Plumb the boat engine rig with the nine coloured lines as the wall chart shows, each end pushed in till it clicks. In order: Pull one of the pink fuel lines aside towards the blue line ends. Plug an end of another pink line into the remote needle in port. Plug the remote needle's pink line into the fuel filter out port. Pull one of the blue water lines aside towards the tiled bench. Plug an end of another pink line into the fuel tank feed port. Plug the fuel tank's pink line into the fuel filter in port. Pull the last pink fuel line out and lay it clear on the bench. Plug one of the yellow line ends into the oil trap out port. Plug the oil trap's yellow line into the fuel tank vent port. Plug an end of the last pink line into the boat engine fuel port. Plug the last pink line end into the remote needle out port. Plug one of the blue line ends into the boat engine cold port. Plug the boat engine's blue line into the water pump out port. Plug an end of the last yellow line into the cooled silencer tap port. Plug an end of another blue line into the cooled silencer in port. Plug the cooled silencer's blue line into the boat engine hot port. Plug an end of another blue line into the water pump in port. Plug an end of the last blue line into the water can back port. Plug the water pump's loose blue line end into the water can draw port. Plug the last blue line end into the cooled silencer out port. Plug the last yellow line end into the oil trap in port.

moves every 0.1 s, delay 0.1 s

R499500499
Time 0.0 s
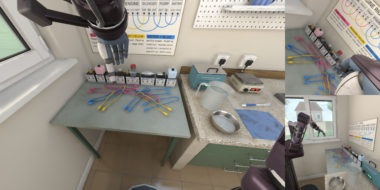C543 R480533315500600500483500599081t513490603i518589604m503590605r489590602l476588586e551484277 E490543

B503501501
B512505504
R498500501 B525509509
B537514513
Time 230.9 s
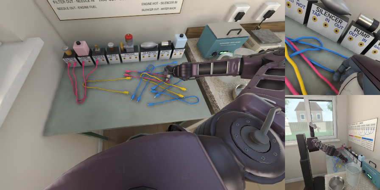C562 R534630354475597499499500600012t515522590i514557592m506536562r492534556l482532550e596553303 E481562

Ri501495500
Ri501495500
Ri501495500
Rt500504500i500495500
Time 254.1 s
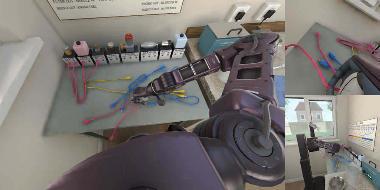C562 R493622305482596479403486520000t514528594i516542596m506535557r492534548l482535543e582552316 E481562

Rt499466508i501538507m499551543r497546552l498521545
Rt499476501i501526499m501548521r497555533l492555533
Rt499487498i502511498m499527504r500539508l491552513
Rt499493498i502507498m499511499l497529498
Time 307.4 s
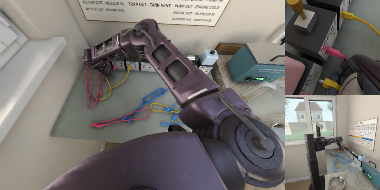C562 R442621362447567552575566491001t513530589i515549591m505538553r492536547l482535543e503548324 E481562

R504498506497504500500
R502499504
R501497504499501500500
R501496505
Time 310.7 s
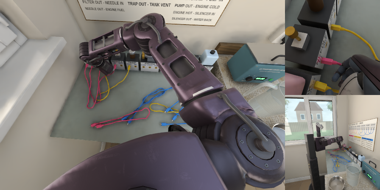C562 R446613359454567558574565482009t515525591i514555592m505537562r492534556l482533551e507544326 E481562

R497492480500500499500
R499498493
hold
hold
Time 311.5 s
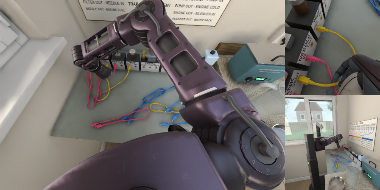C562 R445610349455568558574565482007t515525591i515554592m505537562r492534556l482533551e505537324 E481562

B459500554
B451499564
B447499569
B447500570
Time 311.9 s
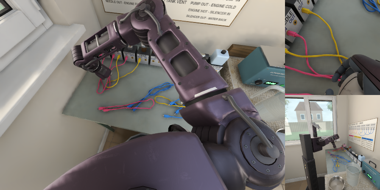C562 R445609349455568558574565482007t515525591i515554592m505537562r492534556l482533551e504537321 E481562

B451500566
B456500558
B466500545
B478500530
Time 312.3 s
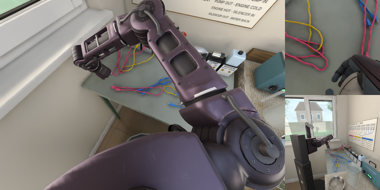C562 R445609350455568558574565483007t515525591i515554592m505537562r492534556l482533551e504537324 E481562

B490500514
hold
hold
hold
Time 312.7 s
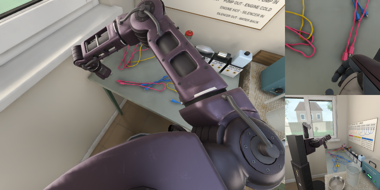C562 R445609350455567558574565483007t515525591i515554592m505537562r492534556l482533551e505537325 E481562

hold
hold
R507499497498488495500t500498500i500501500
R514500496496477490500
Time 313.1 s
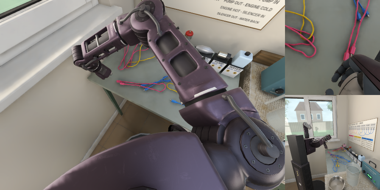C562 R445609350454568557575565483007t515525591i515554592m505537562r492534556l482533551e506537325 E481562

R518500495495471486500i500501500
R518500494496470485500
R517500494497470485500
R516500494498470485500
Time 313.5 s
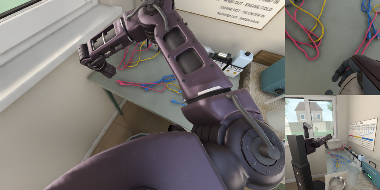C562 R451610348450578536586551508010t515524591i515555592m505537562r492534556l482533551e510535326 E481562

R516502494499470484500
R516504494501470484500
R516506493503471485500
R516508492504470485500
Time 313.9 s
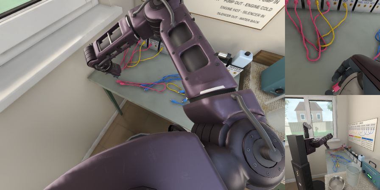C562 R458611345457589516584533543010t515524591i515555592m505537562r492534556l482533551e514532327 E481562

R517510492505470485500e499492498
R517510492507471485500
R516510492508471486500
R515510491509473487500
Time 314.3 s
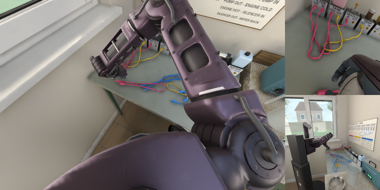C562 R466616342474596507560510579010t515524591i515555592m505537562r492534556l482533551e514529326 E481562

R510506494506482492500
hold
R500500499
hold
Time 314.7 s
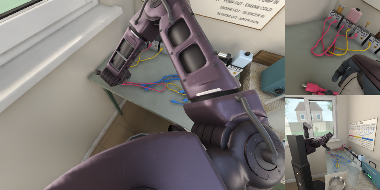C562 R470618340481598509542500591010t515524591i515555592m505537562r492534556l482533551e514528326 E481562

hold
hold
hold
R500500500
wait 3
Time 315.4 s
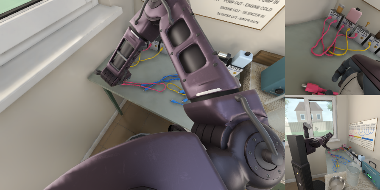C562 R470618340481598509543500590010t515524591i515555592m505537562r492534556l482533551e514528326 E481562

R493508502
R486517505500501500500
R486521505
R490519503e492522501
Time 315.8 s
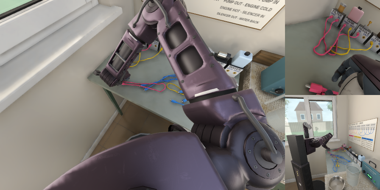C562 R468622342481598509543500590010t515524591i515555592m505537562r492534556l482533551e511531326 E481562

R495516501e497521502
R498513499e502519503
R500508499
hold
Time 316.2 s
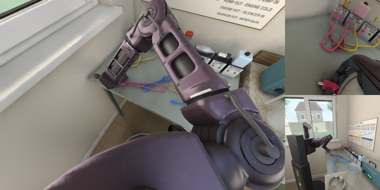C562 R465628342481598509544500590010t515524591i515555592m505537562r492534556l482533551e510539327 E481562

hold
Rt499505500i500495500
hold
R500502499t500504500
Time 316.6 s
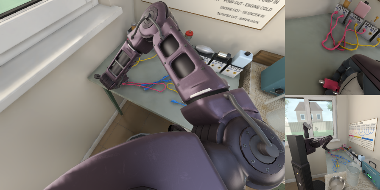C562 R465629343481598509543500590007t515526590i515553591m505537562r492534556l482533551e511540327 E481562

Rt500498500i500499500
Rt501506497i502492496m500500499r500500499l500500498
Rt502515492i503485491m500500497r500500497l501500498
Rt503521488i504482487l501500498
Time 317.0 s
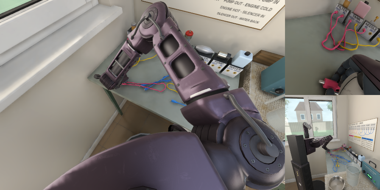C562 R465629342481598509543500590003t515527589i516549590m506537562r492534555l482533549e510540327 E481562

Rt502519489i503484489m500500497r500500498l501501498
Rt502520489i503483489m500500497r500500498l501500498
Rr500500498l500500498
Rm500500497r500500498l500500498
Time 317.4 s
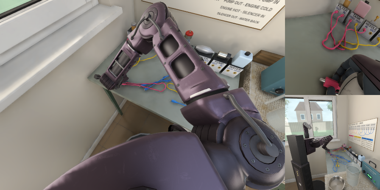C562 R465629342481598509543500590001t515529588i516548589m506537558r492534552l483533547e510540327 E481562

Rt503519489i504482489r500500498l500500498
hold
Ri504482488m500500498r500500498l500501498
R500500500
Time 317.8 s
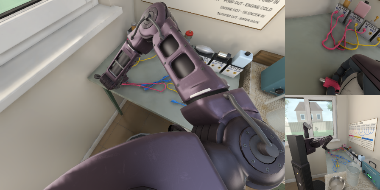C562 R465629342481598509543500590001t515529589i515549590m506537555r492534550l482533545e510540327 E481562

R500497500
R500492500m500501498r500501499l500501499
R500484499t502515491i503485491
R500477498t501511495i502489495m500501498r500501499l500501499
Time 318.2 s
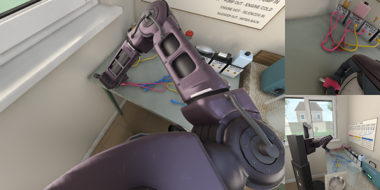C562 R465627343481598509543500590001t515529589i515549590m506538553r492534548l482534543e511539327 E481562

R500471498t501508497i501492497
R500471499i501492496r499501499
R499480499t501508496i501491495m500500501
R499491499
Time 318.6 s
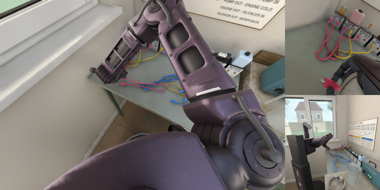C562 R465616342481598509543500590003t515528590i515549591m506538552r491535547l482535542e514530327 E481562

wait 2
R500500499
hold
R501496499500502500500
R506476503498509500500
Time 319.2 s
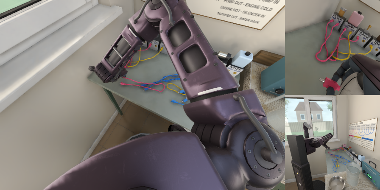C562 R465616342481598509544500590003t515528590i515549591m506538553r491535547l482535542e514530326 E481562

R512454506495516501500e514464493
R516440508494521503500t501510495i502491495r500501500e519452488
R518438508494522503500t501512493i502489493e517450483
R519439509494523504500t502514492i503487492e520456483
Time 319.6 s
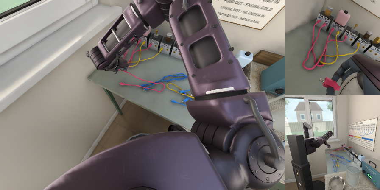C562 R470598345480598507562507578002t515529590i516549591m506538553r491536547l482535542e521514322 E481562

R523442511494524504500t502516491i501485490e520458480
R532452516494525505500t504518490i500483489e523464480
R542464521494527506500t504519488i503482487e530477487
R551478526494528507500e538493497
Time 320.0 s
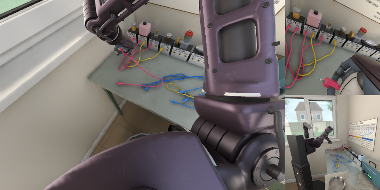C562 R479579350477597506581516556002t514529589i516548591m506538553r491536547l482535542e527502317 E481562

R555490528495527507500t503518490i504484489e542504503
R557498529496526507500t502513493i502487492m500500499r500501499e541509504
R556501528497525507500t501508496i501491496
R552505526498524507500t501508496i501492496
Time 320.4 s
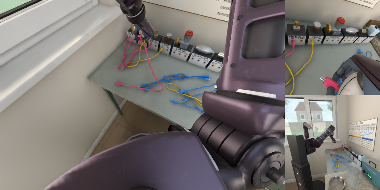C562 R500573361469595509594528521002t516529589i516549591m506538552r491536547l482535542e543501316 E481562

R549510524499523507500t501509495i502491495
R542517520500521506500t501512494i502489493m500500501
R535524517500519505500t502514493i503487492
R527529513500515504500t502516491i501485490r500499500
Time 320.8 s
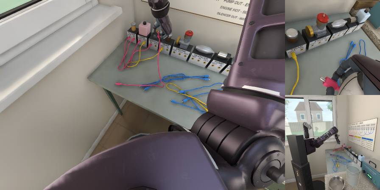C562 R521578372464591519591539487002t515529589i519548591m506538552r492537546l482535542e558510319 E481562

R522531510501512503500t502514493i499487492
R518532508501511503500t502513494i502488493
R516531507501511503500t501508497i501492496m500500499r500501500e513526506
R516532507501511503500e514530506
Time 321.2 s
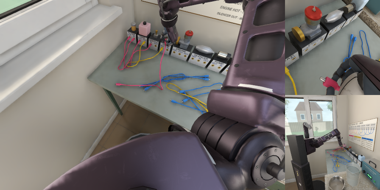C562 R530591377463589525586543472002t516529589i515548591m506538553r492536546l482535542e562519321 E481562

R517532507501510503500t501509496e514530505
R516532507501510503500m500500501e512529504
R515531507502510503500e510529504
R516532507502510503500
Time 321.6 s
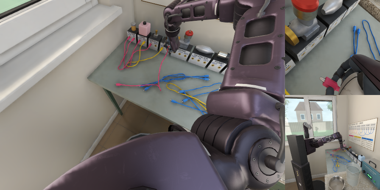C562 R537604381464588531579547460003t516528590i515549591m506538552r492537547l482535542e566531323 E481562

R516532507502510503500
R516532508502510503500e504526502
R515529507502510503500e505527501
R510519504t501511494i502490494r500499500e505520499
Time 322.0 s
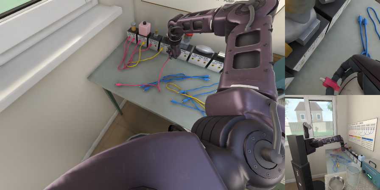C562 R544617384465585538570551451003t516528590i515548591m506538553r492537547l482535542e568541324 E481562

Ri502491495
Rt501509496i502492496
R499498498500500500500
hold
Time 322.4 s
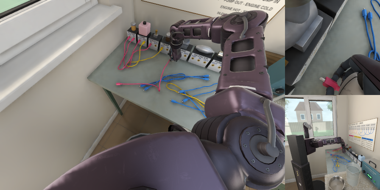C562 R545620385465585540568552449002t516528590i517549591m506538553r492536547l482535542e569543324 E481562

R501500502501499500500
R505502509502495499500
R508503515502492499500
R508501515
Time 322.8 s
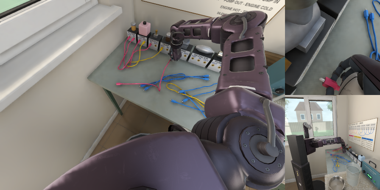C562 R547621388464584540570553452003t516528590i517549591m506538553r492536547l482535542e567544325 E481562

R505499510501498500500
R503497507
R502497505500501500500
R501497504499502500500i500492495
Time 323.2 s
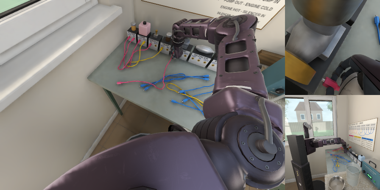C562 R549621392463584539572553455002t516528590i517549591m506538553r492536547l482535542e566546325 E481562

R502497505499503501500t502511495i501490494
R502497506499503501500t502513493i502488492
R503498506t503515491i502485490
R503498506500501500500t504516490i501484489
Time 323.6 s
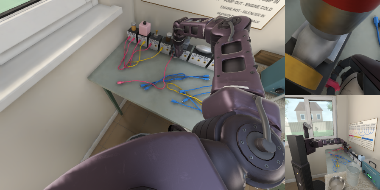C562 R550620394463584539570553452002t514529589i518549591m506538553r492536547l482535542e563547327 E481562

R504499506502502499500t505518489i504483488
R503500504506505495500t505519489i504482487
R502500503511508492500
R502499502512509492500t506518489
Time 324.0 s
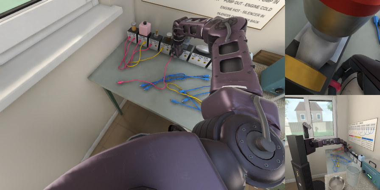C562 R550620395467584542570552451001t513530589i515549591m506538553r492536547l482535542e563547328 E481562

R501498501513509492500e508497498
R500498501513509492500
R500498501511508493500t505520488i505479486
R501498501507505496500
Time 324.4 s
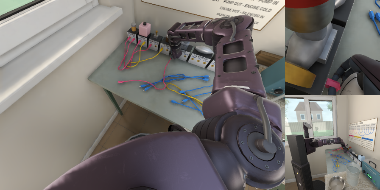C562 R550622396484578561569553451001t513530589i515549591m506538553r492536547l482535542e565546326 E481562

hold
R501497500
Rt505521487i505478485
hold
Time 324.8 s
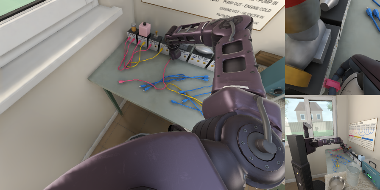C562 R551622396487576564569553451001t512530589i515549592m506538553r492536547l482535542e565546326 E481562

Ri505478484
R501498500t505518489i504481486m500499501r500500501l500500501
R500499499t504508495i502491493m500499504r500500503l501498502
R500499499500500500500t503497500i500502498m500498507r500498507l501498504
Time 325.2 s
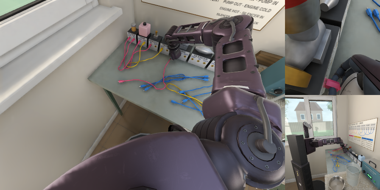C562 R550622396487576564569553451001t512530589i515549592m506537554r492536548l482535543e565546326 E481562

R500499499t502494501i499506500m500499507r500499505l500498506
R500494495t502494501i499506500m500500505l500499506
R500487489t501495501r499500503
R493483482500494499500t500498500i500501500m500500502
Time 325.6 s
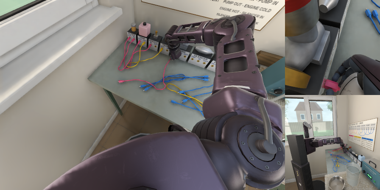C562 R551621395487576564569553451009t514524590i514555591m506536561r492535553l482532549e565546326 E481562

R481481477498485497500r500500502
R470484474497476494500t500501500r500500501
R462488474496470493500
R458491474497466492500
